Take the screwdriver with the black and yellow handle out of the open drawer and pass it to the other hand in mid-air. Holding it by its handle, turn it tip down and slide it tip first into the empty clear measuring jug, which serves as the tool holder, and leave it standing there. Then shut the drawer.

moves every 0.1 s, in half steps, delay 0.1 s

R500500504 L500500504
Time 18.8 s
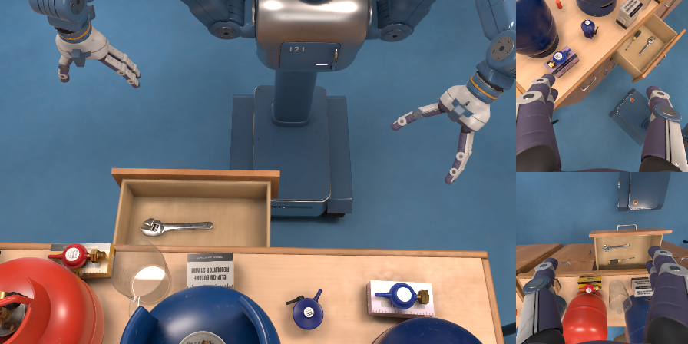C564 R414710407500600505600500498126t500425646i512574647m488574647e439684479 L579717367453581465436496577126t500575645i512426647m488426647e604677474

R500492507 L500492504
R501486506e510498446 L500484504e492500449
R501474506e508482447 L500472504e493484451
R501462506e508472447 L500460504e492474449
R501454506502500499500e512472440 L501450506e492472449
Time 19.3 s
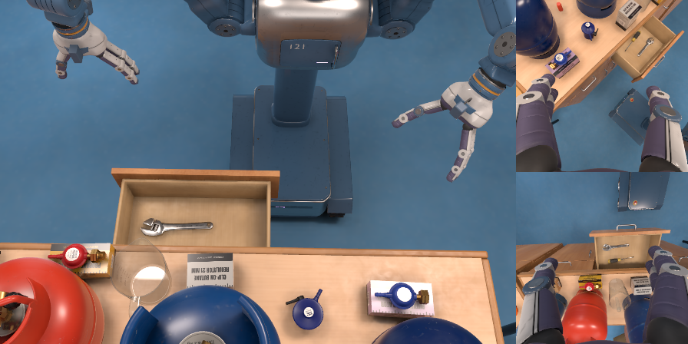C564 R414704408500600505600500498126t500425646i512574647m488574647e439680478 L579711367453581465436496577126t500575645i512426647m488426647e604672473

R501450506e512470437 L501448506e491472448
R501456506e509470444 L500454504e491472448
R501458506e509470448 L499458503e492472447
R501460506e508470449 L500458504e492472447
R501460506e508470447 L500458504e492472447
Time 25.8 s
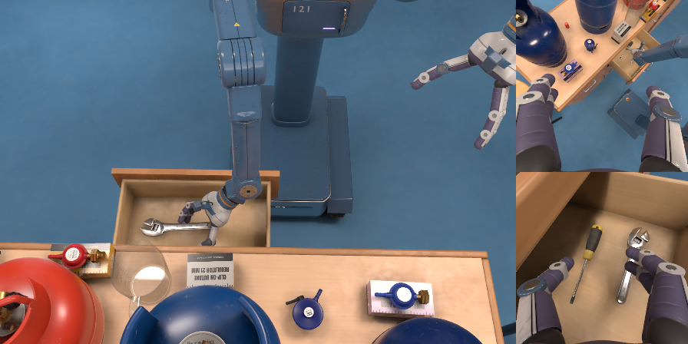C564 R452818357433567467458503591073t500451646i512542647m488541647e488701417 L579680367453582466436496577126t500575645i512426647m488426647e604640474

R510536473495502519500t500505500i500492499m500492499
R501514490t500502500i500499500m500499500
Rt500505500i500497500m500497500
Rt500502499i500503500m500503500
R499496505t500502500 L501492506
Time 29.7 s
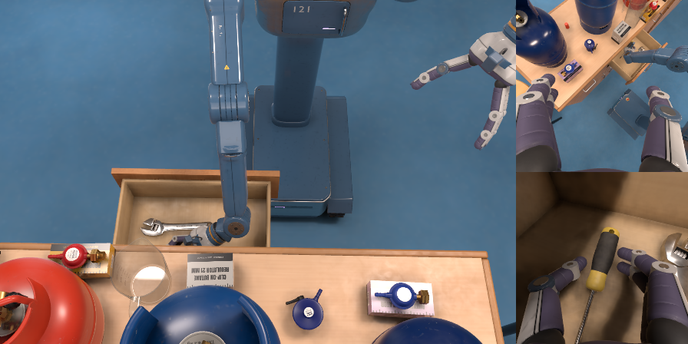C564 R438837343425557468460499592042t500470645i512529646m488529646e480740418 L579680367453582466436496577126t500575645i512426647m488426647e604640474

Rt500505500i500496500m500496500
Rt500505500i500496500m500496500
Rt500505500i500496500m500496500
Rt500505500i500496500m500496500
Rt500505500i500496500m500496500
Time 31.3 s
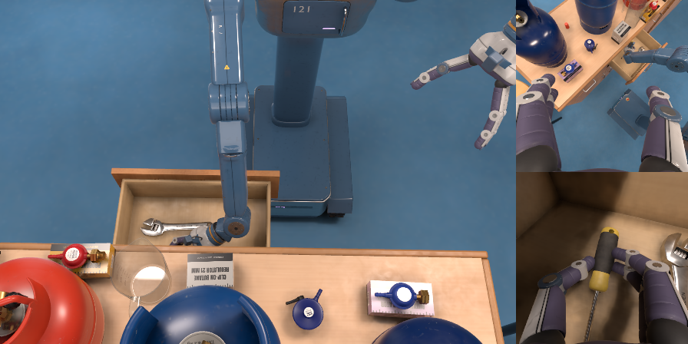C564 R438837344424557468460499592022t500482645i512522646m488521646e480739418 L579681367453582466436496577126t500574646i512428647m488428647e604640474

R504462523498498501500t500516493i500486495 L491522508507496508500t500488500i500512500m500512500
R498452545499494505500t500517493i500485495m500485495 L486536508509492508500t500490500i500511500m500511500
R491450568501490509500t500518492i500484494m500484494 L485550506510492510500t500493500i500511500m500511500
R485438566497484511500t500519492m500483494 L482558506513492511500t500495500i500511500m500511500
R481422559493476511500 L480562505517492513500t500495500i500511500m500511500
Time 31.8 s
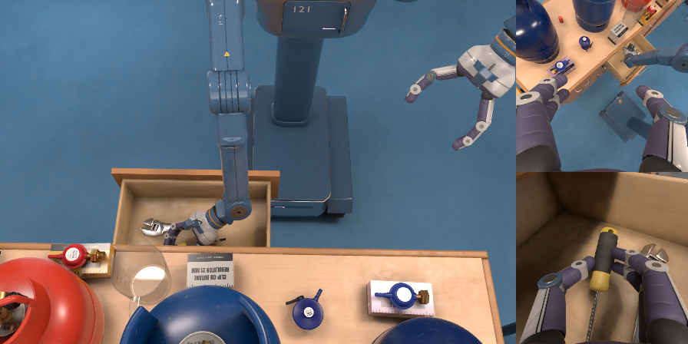C564 R437825354425553461453498588022t500482645i512521646m488521647e480719415 L575691368448580470433484572095t500558646i512447647m488447647e605640472

R480410546487472510500 L477562504515490514500t500494500i500511500m500511500
R481406532485470506500 L480562505515490514500t500492500i500511500m500511500
R486408524484468505500 L481562507517490513500t500491500i500510500m500510500
R493412520486466504500 L479562508517490513500t500491500i500505500m500505500
R508426518489466504500 L478560506515490514500t500491500i500504500m500504500
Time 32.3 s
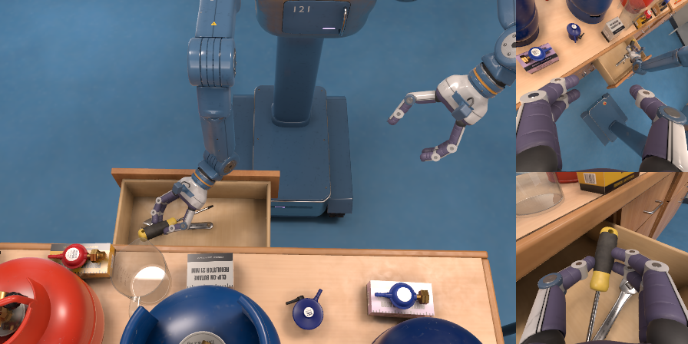C564 R434801361438543434429506570022t500482645i512521646m488521647e470696418 L569708368441577478430464562069t500547646i512461647m488461647e605642466

R523440519490466503500 L480560505515490514500t500491500
R542458520494464501500 L481560504515490514500t500500499i500504499m500504499
R555474519497462499500 L481560504515490514500t500487498i500512498m500512498
R567486519499462498500 L481560507515490514500t500494499i500504499m500504499
R571494519499464498500 L481556507515492514500t500498500i500497500m500497500
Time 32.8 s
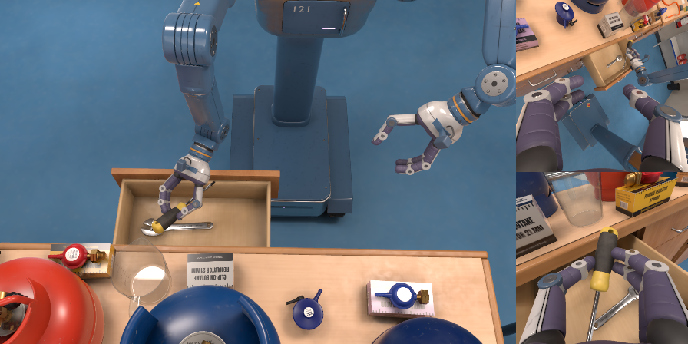C564 R447791365464539415410509542022t500482645i512521646m488521647e464687421 L563725369432572483431447550048t500534645i512470646m488470646e606646457

R573498518502462499500 L480558505517490513500i500493501m500493501
R575500517503462498500 L481560504517490513500
R575500517503462498500 L480560505515490514500t500502500
R575500517502462499500 L481558507515490514500
R574498515501462497500 L481558507515490514500
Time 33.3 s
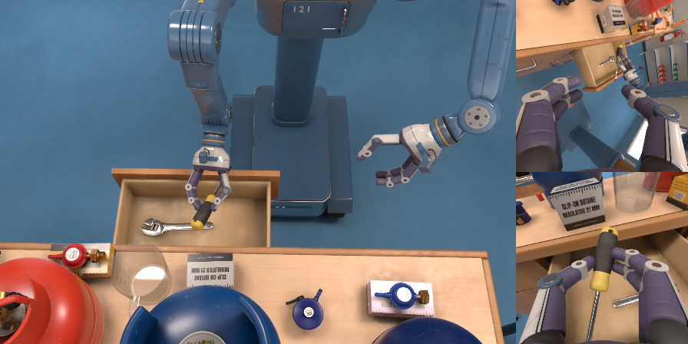C564 R468791369495541409401510510022t500482645i512521647m488521647e467686421 L557741369425565488436432534058t500538645i512463647m488463647e605653446

R574500515502460496500 L480560505515490514500
R572500516503462498500 L480560505515490514500
R572500516502462499500 L480562505517490513500
R574500515502462499500 L480560505515490514500
R576500516503460498500t500518493i500483494m500482493 L480562505515490514500
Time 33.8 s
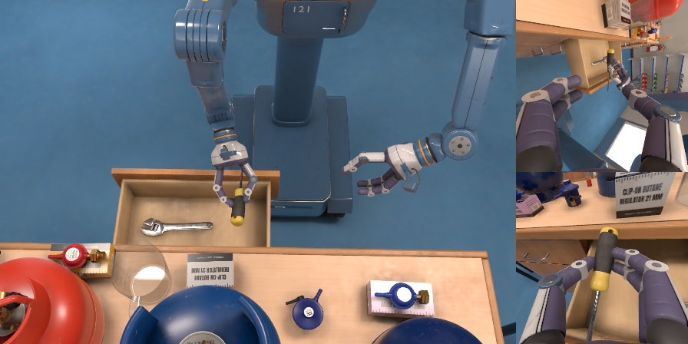C564 R488791373527542413404512476022t500482645i512521647m488521647e470685421 L551758369418556490443419518058t500538645i512463647m488463647e602663434

R575498514503460498500 L480560505514490513500
R575498514502462496500 L478560506514492513500
R578498515502462496500 L478562506515490514500
R578500515502462499500 L481560507515490514500
R570498513502466499500 L483552507513492511500
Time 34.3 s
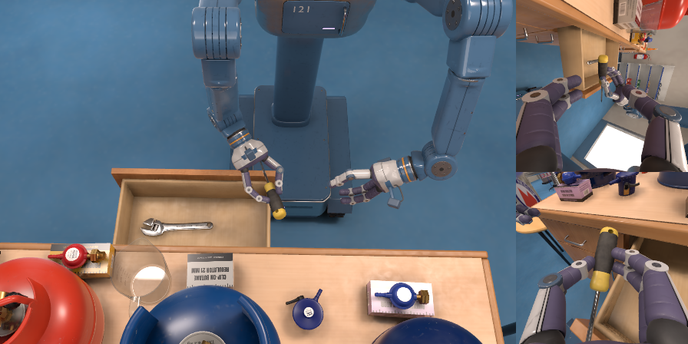C564 R509790376556543429418515444022t500482645i512521647m488521647e479684422 L544775370412546490454411501058t500538645i512463647m488463647e598677423

R555498512502474499500 L487540505509494508500
R533498509502484499500 L491524505505496504500
R513498506 L496506505501498502500
R505498504499498498500
hold
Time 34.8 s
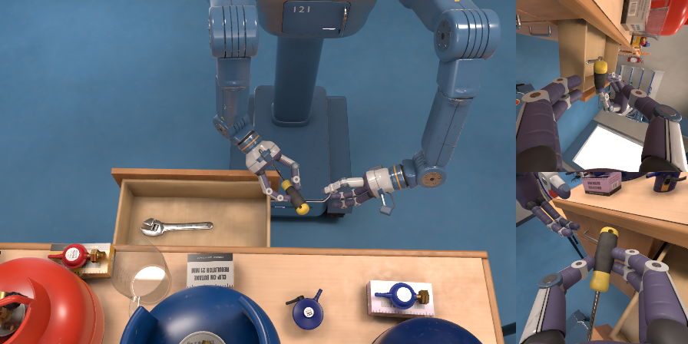C564 R517790378565544437426516434022t500482645i512521647m488521647e485683422 L542781370410543490457410495058t500538645i512463647m488463647e596683419

hold
R500498504
hold
L501496506
hold
hold
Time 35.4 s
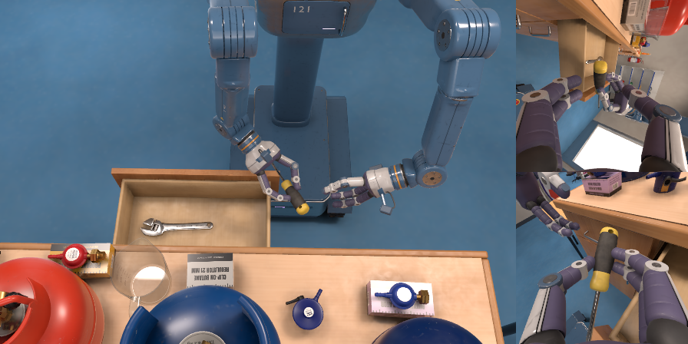C564 R517790378565543437426516434022t500482645i512521647m488521647e484684422 L542781370410543490457410495058t500538645i512463647m488463647e596683420

L498500504t500499500i500501500m500501500
L485508502500502500500t500496500i500503500m500503500
L469516499501504502500t500486498i500511499m500511499
L452524498501506502500t500495500i500504500m500504500
L445528497501506502500t500484496i500513497m500513497
L448524498501506502500t500505501i500497500m500497500
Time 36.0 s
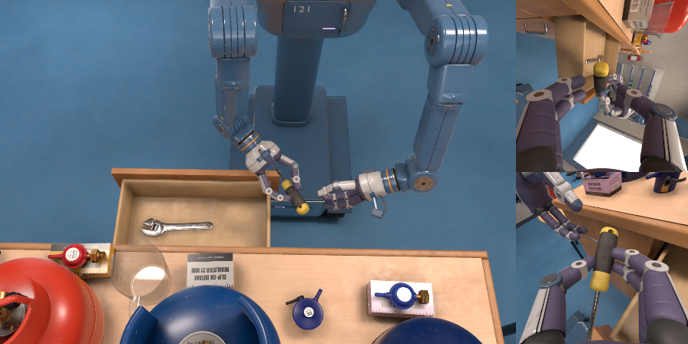C564 R517790378565543437426516435022t500482645i512521647m488521647e484684422 L536784369410543493458409496043t500529644i512470646m488470646e590687417

L456520500i500496501m500496501
L469514502
L475510505
L481504504
Rt500517493i500483493 L486504504
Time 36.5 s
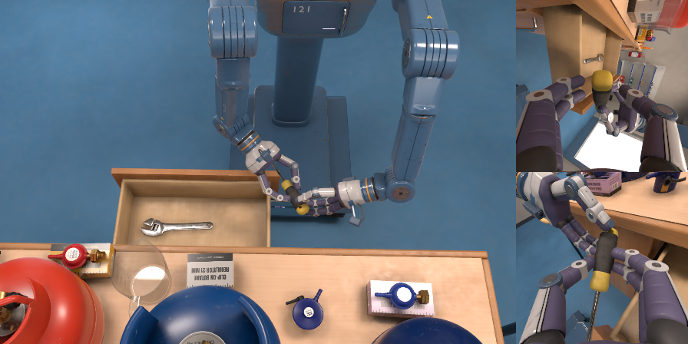C564 R517790378565543437426516434022t500482645i512521647m488521647e484684422 L525790368409542496458409496049t500534645i512468647m488468647e580694415

hold
hold
hold
L499496505t500495500i500505500m500505500
hold
Lt500495500i500505500m500505500
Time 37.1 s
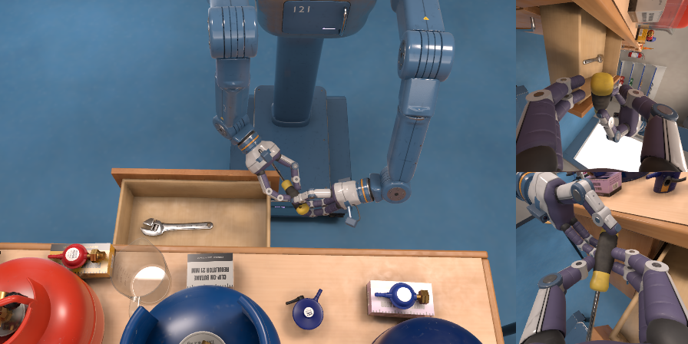C564 R517790378565543437426516434022t500482645i512521646m488521646e484684422 L524790368409542495458409496045t500532645i512470647m488470647e579694415

Lt500495500i500505500m500505500
Lt500495500i500505500m500505500
Lt500495500i500505500m500505500
Lt500495500i500505500m500505500
Lt500495500i500505500m500505500
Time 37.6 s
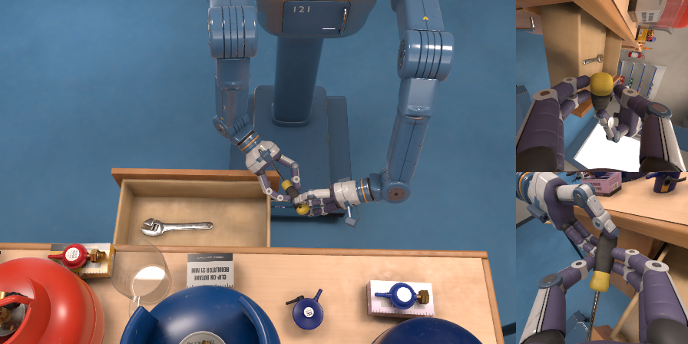C564 R517790378565543437426516434022t500482645i512521646m488521646e484684422 L524790368409542495458409496031t500524645i512477647m488477647e579694415

Lt500495500i500505500m500501500
Lt500501500i500505500
Lt500501500i500505500
Lt500498499i500501499m500502499
Lt500487496i500506497m500509497
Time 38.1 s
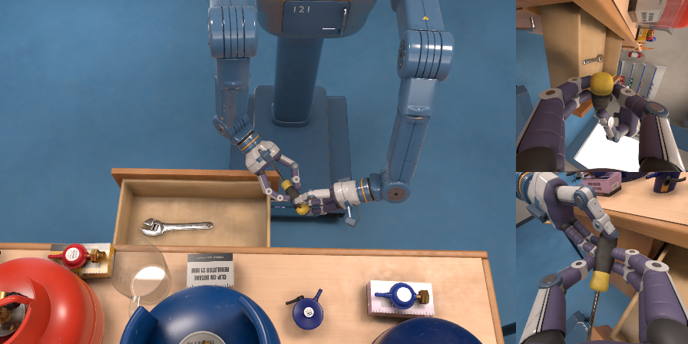C564 R517790378565543437426516435022t500482645i512521646m488521646e484684422 L524790368409542495458409496026t500523646i512482647m488477647e579694415

Lt500477491i500514494m500516494
Lt500473487i500520492m500521492
Lm500521492
Lt500475488
Rt500516494m500481492
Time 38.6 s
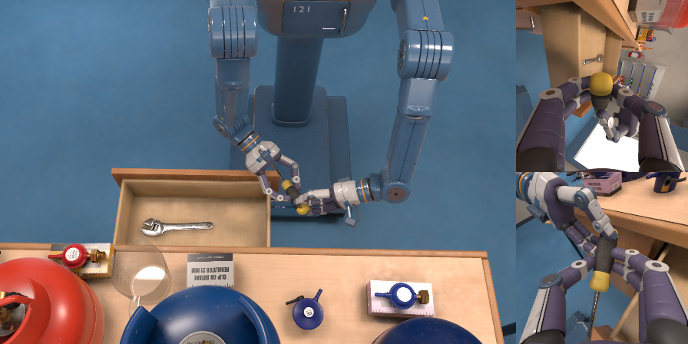C564 R517790378565543437426516434022t500482645i512521646m488521646e484684422 L524790368409542495458409496021t500519645i512483646m488479646e579694415

hold
Rt500513496i500487496m500486495
Rt500505499i500496499m500495499
R499496505t500499499i500501500m500501500
R500496507t500497499i500504500m500504500
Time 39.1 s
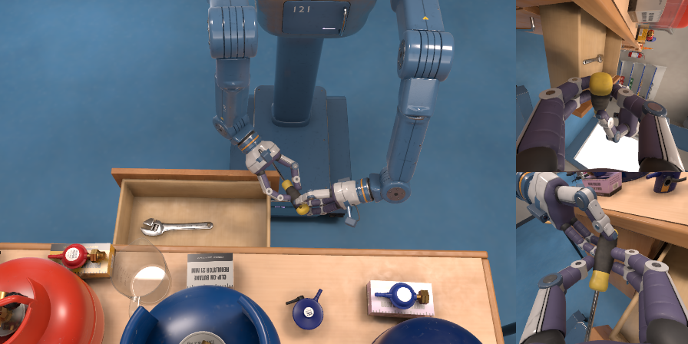C564 R517790378565543437426516434023t500481645i512521646m488521647e484684422 L524790368409542495458409496021t500519645i512483646m488479646e579694415

R498496508t500496499i500506500m500505499
R490492515t500482500i500517500m500517499
R482484524t500472501i500527500m500527500
R468476537t500465501i500535500m500534500
R457472541500502500500t500462500i500538500m500537500 L499494505498502501500
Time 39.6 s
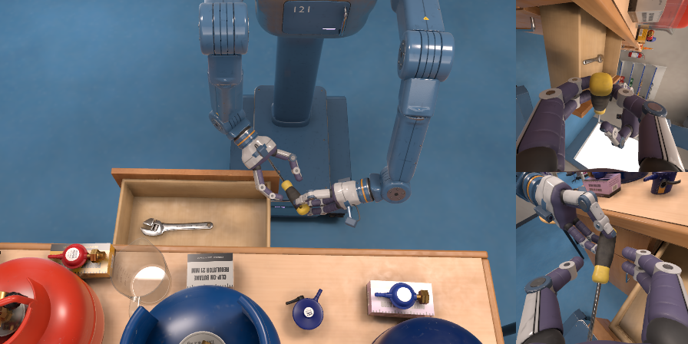C564 R513787382565543437426516435078t500453646i512548647m488548647e476680423 L524791368409542495458409496021t500519645i512483646m488479646e579694415

R443468529498508501500t500472499m500525499 L500480504491504501500
R433464511498516501500t500483499m500514499 L501462502483506498500
R428468488498526504500 L500444500475508496500
R427472470496534505500t500498500m500501500 L501432502469510495500
R428472459496538505500t500501500 L503428501466510494500
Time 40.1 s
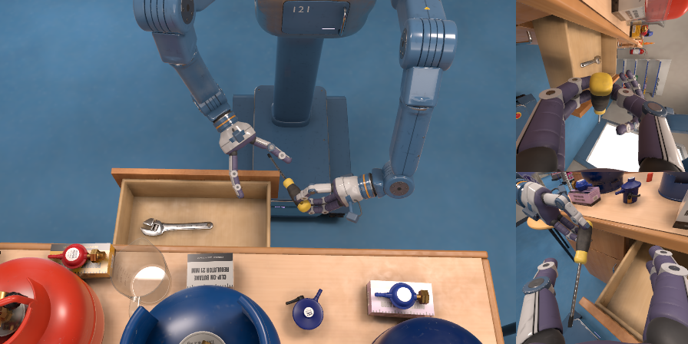C564 R497780383554543428417513446126t500424646i512574647m488574646e453675431 L524782367410543494456411512021t500519645i512483646m488479646e579688418

R428472456496538505500t500501500 L503430498466512494500
R429474458494538506500 L503432498466512494500
R429474458494538506500 L502432499466512494500
R429472458496538505500 L500434500466512494500
R430472459497538506500 L502436499466512494500
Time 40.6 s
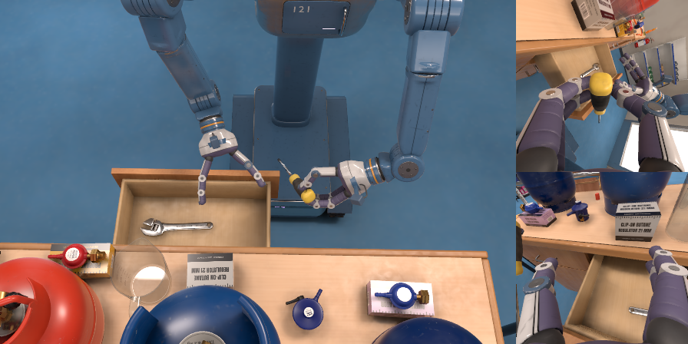C564 R478773370524541412403508477126t500425646i512574647m488574647e447670436 L525764366412546489454423543021t500519645i512483646m488479646e578672426

R431472457495538507500 L503436501466510494500
R430474455494538506500 L503434501466510494500
R430472455494538506500 L500436500467512496500
R430472455494538506500 L500436500467512496500
R430472455494538506500 L502436499466512494500
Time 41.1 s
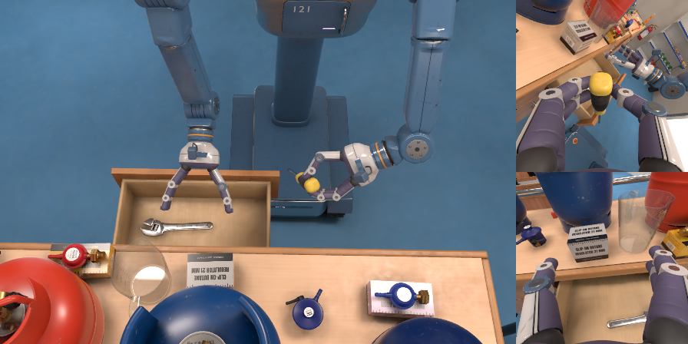C564 R458766357491538408401503511126t500425646i512574647m488574647e452666438 L526747364413547483456443569021t500519645i512483646m488479646e577661435

R433472456497536506500 L503436501466512494500
R444476463497530506500 L503434501466512494500
R458482476496522505500 L502434499467512496500
R478490490497512502500 L500434500467510496500
L500432500466510494500
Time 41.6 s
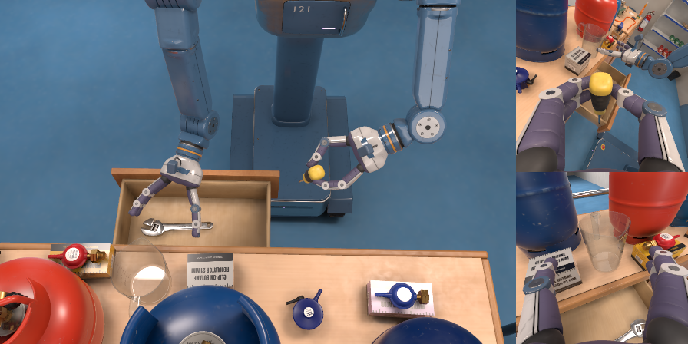C564 R443761347466534412407500536126t500425646i512574647m488574647e458666436 L527729363414545477462473589021t500519645i512483646m488479646e578651446

L503430501466512494500
L503434501467512496500
L503444501472508495500
L501458502480506498500
L499478503490504499500
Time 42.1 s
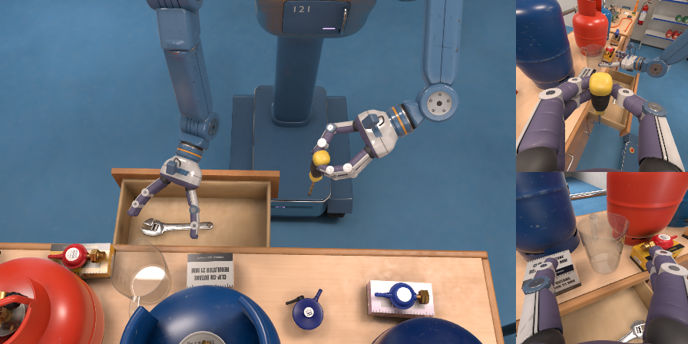C564 R443761347466534412407500537126t500425646i512574647m488574647e458666436 L528714362414543472469499595021t500519645i512483646m488479646e579647453

L499490503
hold
hold
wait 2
R496498505
L498498508
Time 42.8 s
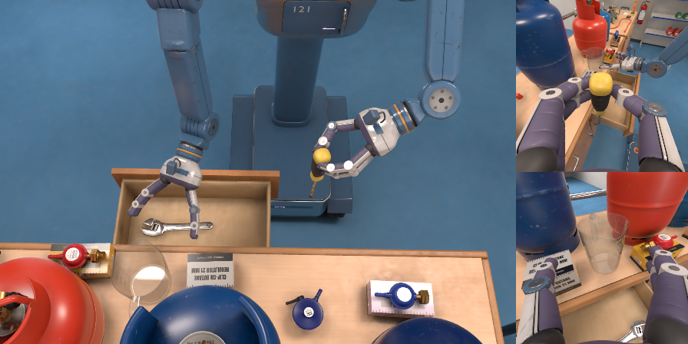C564 R443761347466534412407500537126t500425646i512574647m488574647e458666436 L528713361414543472470501595021t500519645i512483646m488479646e579646454

R496498505
hold
hold
hold
R492502486
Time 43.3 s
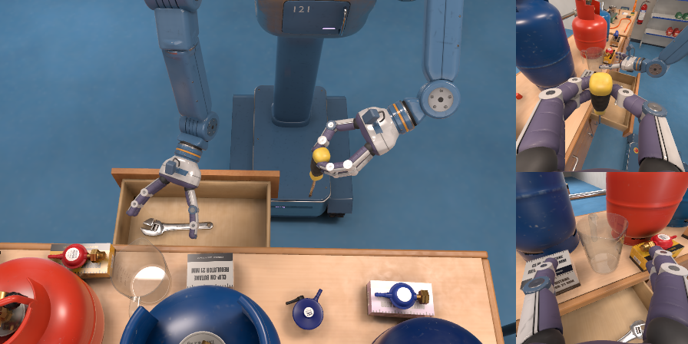C564 R443761347466534412407500537126t500425646i512574647m488574647e457666436 L527713362414543472470501595021t500519645i512483646m488479646e579646454

R484508468
R476514454
R471516443
R469516439 Lt500476489i500520491
R470516441
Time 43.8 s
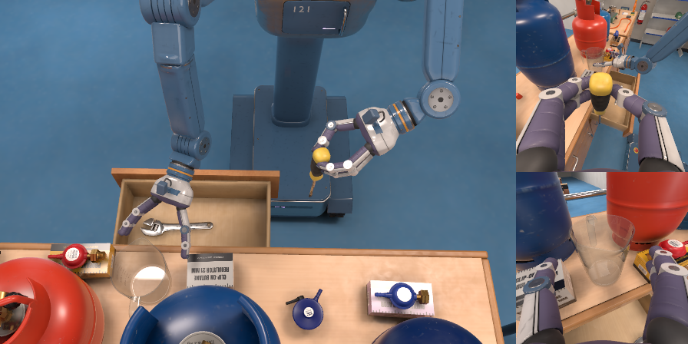C564 R438764335466534412407500537126t500425646i512574647m488574647e456672432 L527713362414543472470501595021t500519645i512483646m488479646e579646454

R475512450
R481506460
R486502471
R490500483
R493498495
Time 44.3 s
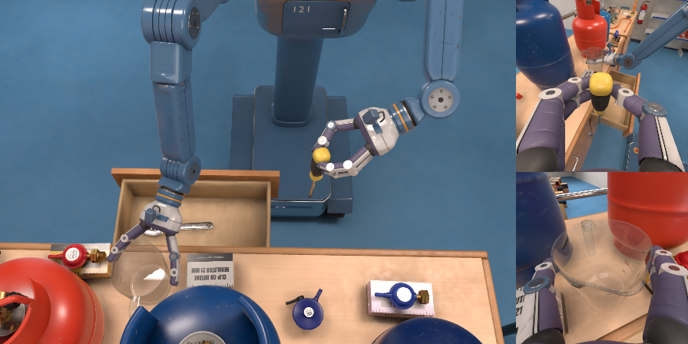C564 R432767321466534412407500537126t500425646i512574647m488574647e455681426 L527713362414543472470501595021t500519645i512483646m488479646e579646454

R497498502
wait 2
Rt500505500i500495500m500495500
hold
Ri500496500m500495500
Rt500503500i500496500m500496500
